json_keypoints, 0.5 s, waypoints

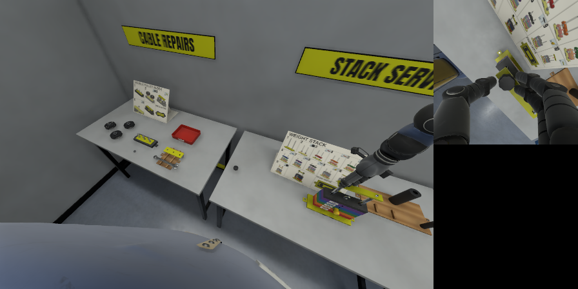R 646 -367 288, 0 1 -100, 74 -67 -1, 37, tips 0 -30 177, 15 29 178, -15 29 179. Base. Camera 127 25 882, 59 29 -75, 43 -90 -1
{"arm": {"points": [646.3, -368.2, 407.7, 624.7, -348.4, 287.9, 667.0, -386.4, 287.5], "thumb": [0.0, -30.3, 177.0], "index": [15.2, 29.1, 178.5], "middle": [-15.2, 29.1, 178.6]}, "base": [0.0, 0.0, 0.000]}

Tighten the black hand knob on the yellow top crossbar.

{"arm": {"points": [647.2, -367.1, 408.2, 636.9, -355.4, 288.3, 656.1, -376.8, 288.0], "thumb": [0.0, -16.6, 177.0], "index": [15.2, 15.5, 178.5], "middle": [-15.2, 15.5, 178.6]}, "base": [0.0, -0.1, 0.000]}
